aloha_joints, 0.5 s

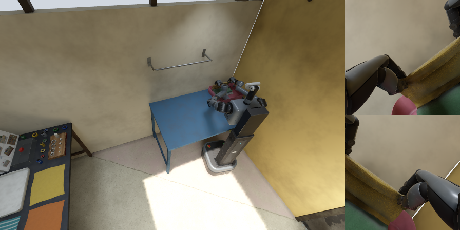R joints 35 46 -36 82 13 -22 46, 779 -247 150, 59 12 -80, 78 17 60, 2, tips 15 34 124, 24 52 125, 6 53 127, -13 50 122. L joints 54 10 -57 66 -23 -63 85, 747 -50 148, 60 6 -80, -79 -9 -60, 2, tips 16 -36 123, 24 -55 126, 6 -55 126, -13 -49 121. Torso joints 628. Base. Camera -865 968 1469, 64 -15 -75, -18 -98 5
[0.937, 0.182, -0.999, 1.149, -0.395, -1.108, 1.479, 0.02, 0.016, -0.036, 0.123, 0.024, -0.055, 0.126, 0.006, -0.055, 0.126, -0.013, -0.049, 0.121, 0.613, 0.799, -0.627, 1.426, 0.231, -0.383, 0.795, 0.02, 0.015, 0.034, 0.124, 0.024, 0.052, 0.125, 0.006, 0.053, 0.127, -0.013, 0.050, 0.122, 0.628, 0.000, 0.000, 0.000]

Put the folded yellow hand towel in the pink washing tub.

[0.874, 0.197, -1.025, 1.255, -0.393, -1.180, 1.471, 0.00, 0.023, -0.076, 0.101, 0.022, -0.026, 0.112, 0.006, -0.041, 0.118, -0.012, -0.048, 0.121, 0.520, 0.846, -0.612, 1.537, 0.217, -0.425, 0.811, 0.00, 0.023, 0.077, 0.101, 0.022, 0.025, 0.111, 0.006, 0.036, 0.117, -0.013, 0.048, 0.121, 0.628, 0.000, 0.000, 0.000]
